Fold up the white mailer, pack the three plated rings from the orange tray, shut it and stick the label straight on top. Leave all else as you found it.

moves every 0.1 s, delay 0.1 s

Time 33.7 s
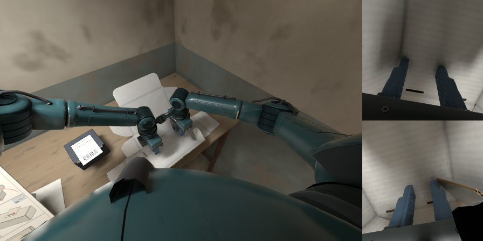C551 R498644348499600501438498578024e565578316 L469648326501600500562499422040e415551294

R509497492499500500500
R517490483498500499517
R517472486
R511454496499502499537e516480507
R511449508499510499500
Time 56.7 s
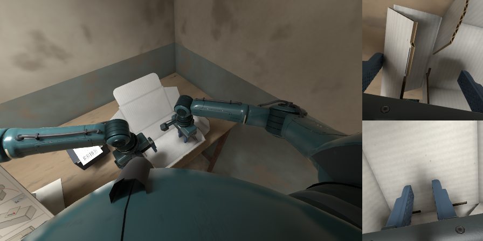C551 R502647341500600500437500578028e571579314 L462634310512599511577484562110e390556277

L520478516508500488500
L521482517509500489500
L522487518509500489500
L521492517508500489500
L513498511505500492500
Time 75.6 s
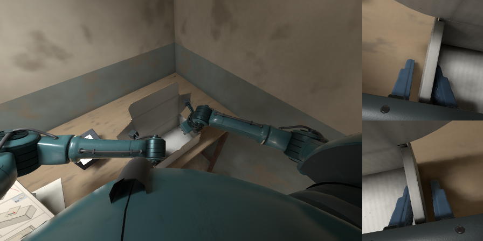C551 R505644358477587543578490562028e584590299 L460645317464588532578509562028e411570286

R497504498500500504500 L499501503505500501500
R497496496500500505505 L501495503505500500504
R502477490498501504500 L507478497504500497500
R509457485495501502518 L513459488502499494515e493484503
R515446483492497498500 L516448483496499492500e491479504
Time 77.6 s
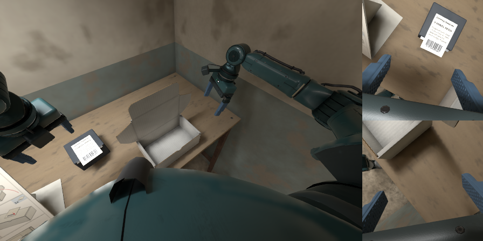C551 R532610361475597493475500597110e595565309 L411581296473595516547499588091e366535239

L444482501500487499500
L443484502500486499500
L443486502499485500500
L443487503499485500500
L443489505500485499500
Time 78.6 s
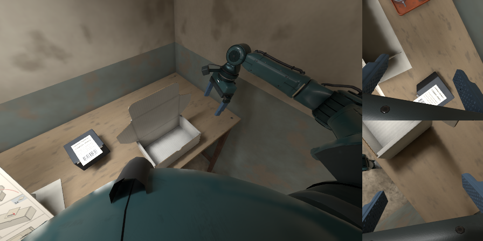C551 R532611361475596493475500597110e595565309 L356568298473596502506500600095e364535225

hold
hold
hold
hold
R500499499
hold
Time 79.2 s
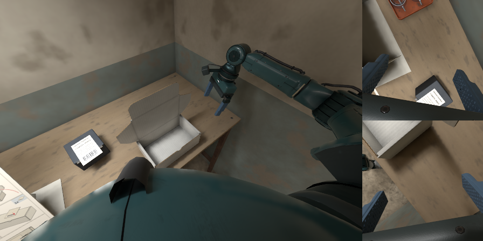C551 R532611361475596493475500597110e595565309 L356568298472596502506500600095e364535225

R500500499
hold
hold
L500499500e501495499
R500496500e500497500 L500495500e500492499
R500489500e500490500 L500489500e500488500
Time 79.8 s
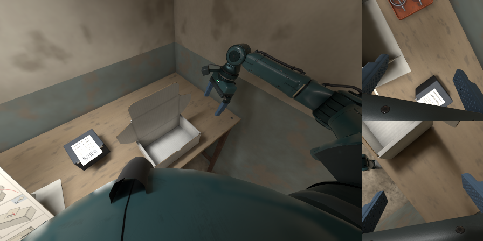C551 R532610361475596493475500597110e595565309 L356568298472596502506500600095e364533225

R500483500e500484500 L500485500e500485500
R500486500e500486500 L500487500e500486500
Re500492500 L500493500e499492500
R500499500
hold
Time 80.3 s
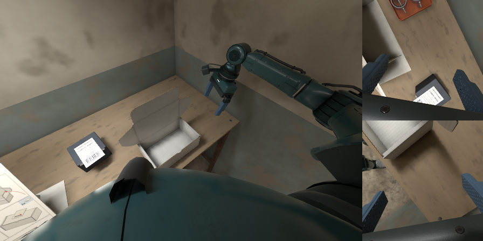C551 R532610361475597493475500597110e595565309 L356568298472596502506500600095e364533225

hold
hold
B500502499
B498505499
R500500500 B496510499
B494516499
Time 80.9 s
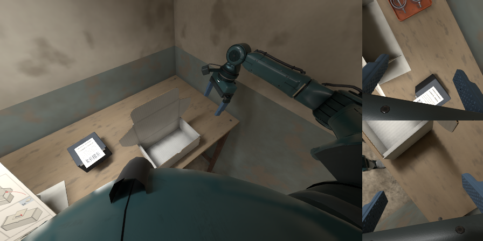C551 R532610360475596493475500597110e595565308 L356568298472596502506500600095e364533224

B491521499
B489525498
B488529498
B487533497
B485535497
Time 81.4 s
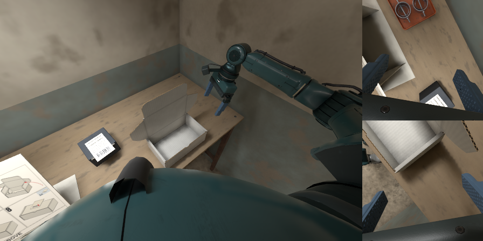C551 R532610361475596493475500597110e594565308 L356568298472596502506500600095e362533224

B484537497
B484538498
B484539498
B484538497
L500500500 B485536497
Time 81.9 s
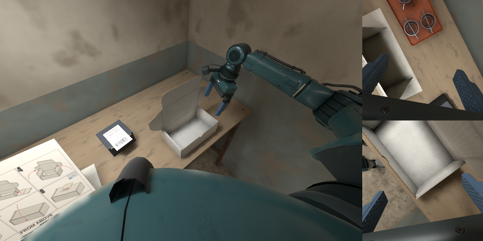C551 R532610361475596493475500597110e594565308 L356568298472596502506500600095e363533224

B486534497
B487532498
B488529498
B489524498
B491519498
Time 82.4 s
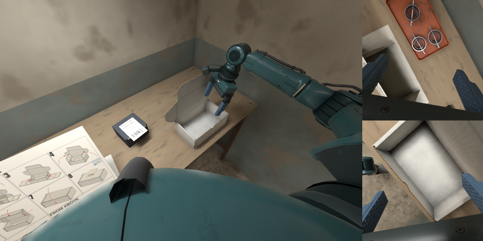C551 R532610361475597493475500597110e595565308 L356568298473596502506500600095e364533225

B494514499
B497509500
hold
hold
hold
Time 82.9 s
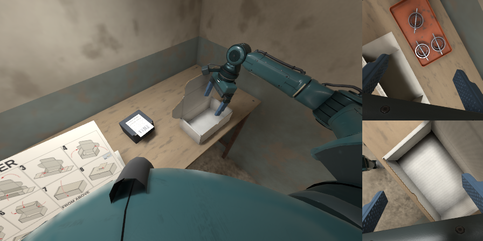C551 R532610361475597493475500597110e596565309 L356568299473596502506500600095e365533225

hold
hold
hold
L500503501500501499500
L500510503499503498500
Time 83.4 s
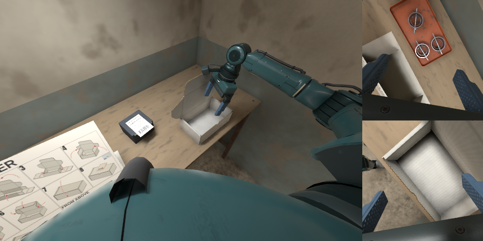C551 R532610361475596493475500597110e595565309 L356568299472596502506500600095e364533225

L498521506498505496500
L497532508497508493500e501501504
L495541508497510491500e501499502
L492548507498511491500e501498503
L489555505499511491500e501501503
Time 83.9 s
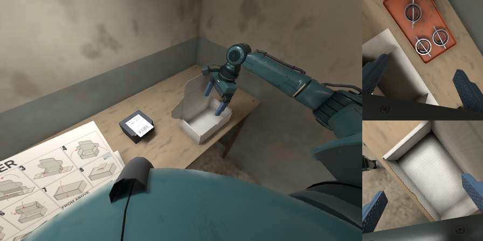C551 R532610361475596493475500597110e595565309 L354583302484599500519503598095e364534227

L484557501500511492500e501502503
L479557496501510494500e501502503
L474554491502509497500e500504503
Re500499500 L470550486502508500500e500503502
L467543483503507502500e501502502
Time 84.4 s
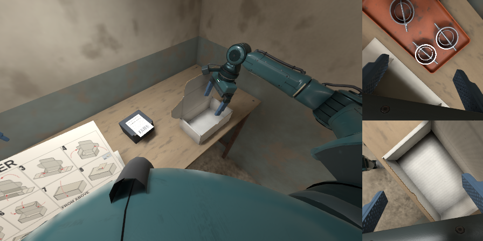C551 R532610361475596493475500597110e595565309 L344612300495600502536500593095e365535229

L466536482503506504500e501501502
L469527483502505505500e500502502
L474519486501504505500e501501501
L482512490501503504500e500501501
L490506494
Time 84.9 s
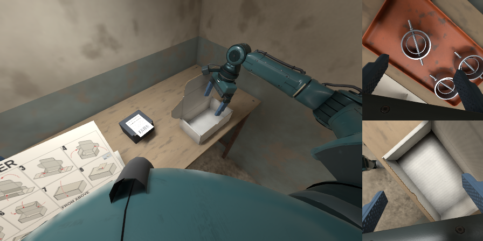C551 R532610361475596493475500597110e595565309 L329628291489599506545500589095e365536230

hold
hold
hold
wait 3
L501499500
hold
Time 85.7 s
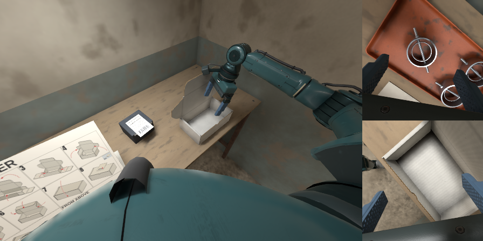C551 R532610361475596493475500597110e595565309 L328629290488599507546500589095e365536230

hold
hold
L499513500500500500489
Re500500500 L498526500500501500479e501514510
L498536500e502523513
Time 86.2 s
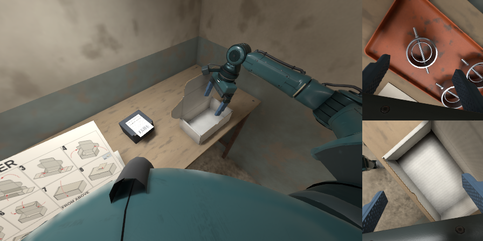C551 R532610361475596493475500597110e595565309 L327634290488599507546500589083e365538232

L497539500500500501489
L497537501
L497531503500500500500
L498518502
hold
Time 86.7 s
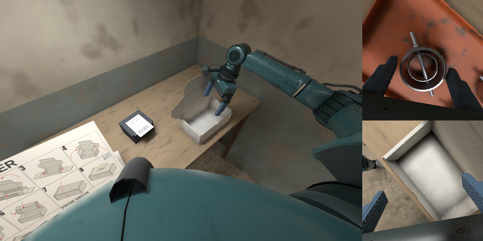C551 R532610361475597493475500597110e596565309 L326650291488599506547500589072e367549240

L499500500
L499499500500500500484
hold
L500500500
hold
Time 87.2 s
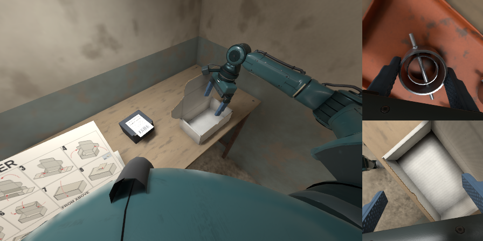C551 R532610361475596493475500597110e595565309 L326650291488599506547500589062e367549240

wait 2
L500494500500500500490
L500485500
L500472500
L501462499
L501453500
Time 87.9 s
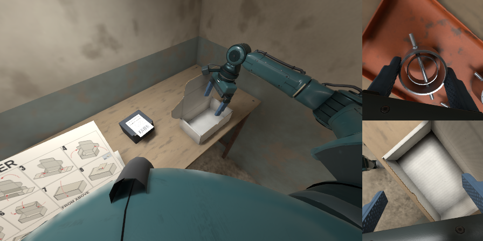C551 R532610361475596493475500597110e596565309 L326640291488599506547500588062e366543235

L503448502500501500500
L511449509500506500500
L521455517500510500500
L531467526500515500500
L537477532499518500500
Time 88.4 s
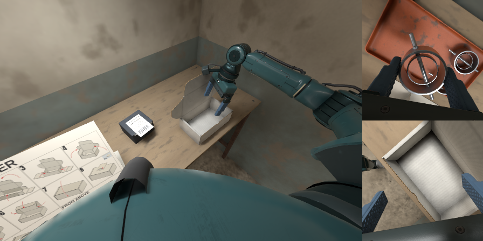C551 R532610361475596493475500597110e595565309 L334617297488599508558500582062e364536227

L541484535499520500500
L541485535500520500500
L542485535500520499500
L541485534500520499500
L535488529500517500500e505493522
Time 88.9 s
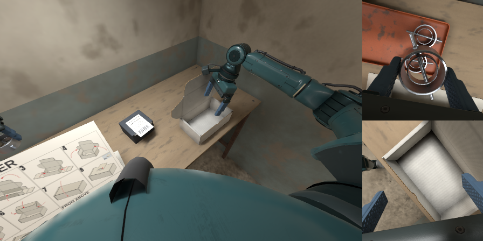C551 R532610361475597493475500597110e595565309 L355609315492599511583501556062e366534237

L526491522501513500500
L514495512
L505498504500502500500
hold
hold
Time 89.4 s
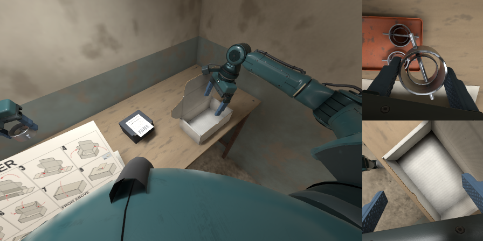C551 R532610361475596493475500597110e595565309 L362607321493599512589501546062e367533242

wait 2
B501498500
B503494500
B505487500
B508480500
B511474500
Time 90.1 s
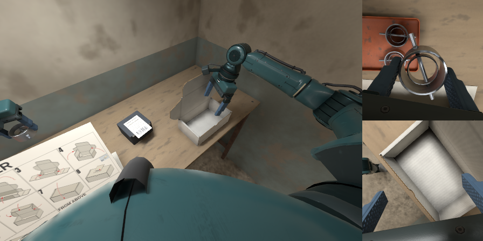C551 R532610361475597493475500597110e596565309 L362607321493599512589500546062e367533242

B513469500
B514466500
B515465500
B515465500
B515466500
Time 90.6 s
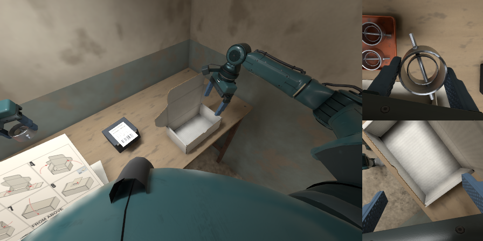C551 R532610361475596493475500597110e595565309 L362607321493599512589501546062e367533242

B514468500
B512472500
B509477500
B506484500
B504491500
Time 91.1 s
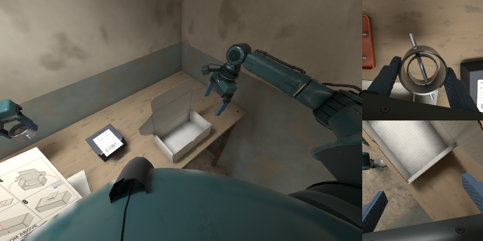C551 R532610361475596493475501597110e595565309 L362607321493599512589501546062e367533242

hold
hold
hold
hold
hold
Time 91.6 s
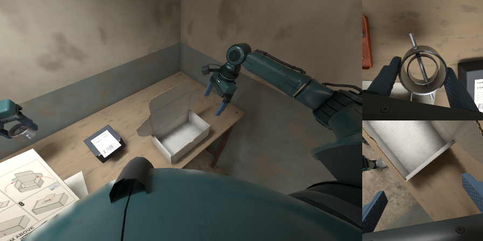C551 R532610361475596493475500597110e596565309 L362607321493599512589501546062e367533242

R509503505500501501500 L513498504
R519506509 L527496507500501500500
R531510515500502502500 L543494508500503500500
R536512518499503503500 L552493504500505500500
R533511516499503503500 L557494496500506500500e502494505
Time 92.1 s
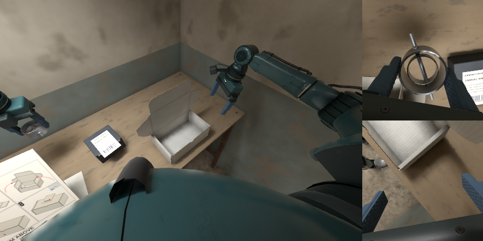C551 R543614366472596493478501597110e599564307 L377605323494599512591501543062e368532245

R525508512500502502500 L557495488501507500500e501492501
R514504506 L556496482501507500500
R505501502 L555498479500506500500
L555499479500506500500
L555500479500507500500
